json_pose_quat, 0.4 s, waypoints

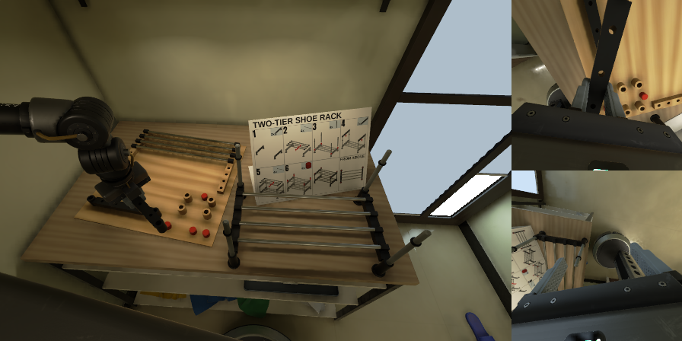R 383 -419 394, 0 0 -100, -84 -54 0, 110. L 402 431 154, 8 13 -99, 88 -47 1, 25. Head 13 49. Camera 126 18 706, 64 14 -76, 22 -98 0
{"right": {"position": [0.383, -0.419, 0.394], "rotation": [0.000, 0.877, -0.480, 0.001], "gripper": 0.110}, "left": {"position": [0.402, 0.431, 0.154], "rotation": [0.035, -0.856, -0.512, -0.066], "gripper": 0.025}, "head": [0.221, 0.861]}

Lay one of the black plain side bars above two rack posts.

{"left": {"position": [0.428, 0.303, 0.241], "rotation": [0.022, -0.949, -0.306, -0.070], "gripper": 0.000}}
